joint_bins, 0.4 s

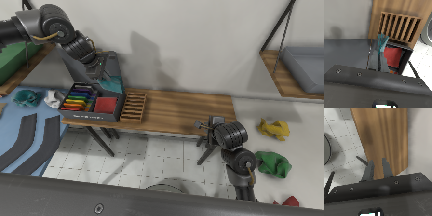R joints -2 5 -16 132 -9 -95 -65, 447 -170 98, 56 9 -82, 83 0 56, 24. L joints 99 46 -102 99 -66 -5 51, 602 311 219, 31 -12 -94, -95 1 -32, 4. Torso joints 793. Base. Head 6 55. Camera 122 7 678, 58 6 -81, 10 -99 0

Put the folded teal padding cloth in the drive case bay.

128 128 128 128 128 128 127 55 124 141 127 111 136 132 99 9 128 128 128 128 128 128
